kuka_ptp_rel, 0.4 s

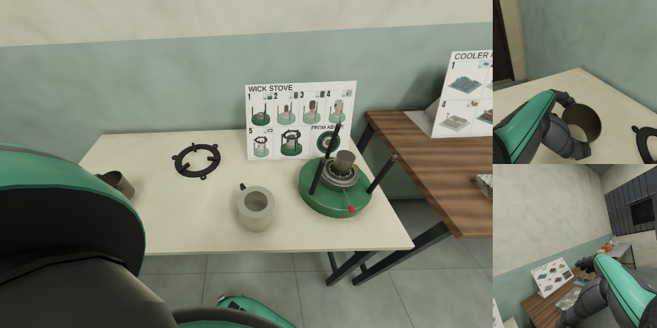R joints -14 26 83 132 91 -72 30, 301 -482 469, 76 49 -43, 65 -63 43, 96, tips 15 -12 123, 21 106 124, 4 106 125, -13 107 122, -28 104 102. L joints -39 9 58 108 47 -29 55, 203 656 98, 76 1 -65, 1 -100 0, 74, tips 15 0 124, 23 -90 125, 6 -89 125, -10 -40 57, -21 -40 52. Torso joints 284. Base. Head 30 43. Camera 107 42 598, 57 37 -73, 50 -87 -4

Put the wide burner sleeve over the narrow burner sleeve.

R: PTP_REL {A1 0.01, A2 0.15, A3 0.11, A4 0.07, A5 0.03, A6 -0.04, A7 0.20}
L: PTP_REL {A1 1.40, A2 -0.17, A3 -2.32, A4 10.35, A5 -4.90, A6 -7.41, A7 3.65}
L: GRIP(58.9)
L: SET_ring({ring_x -0.3, ring_y -1.3, ring_z -1.0})
L: SET_little({little_x -0.5, little_y -1.0, little_z -0.8})
SET_torso({t1 -0.8})
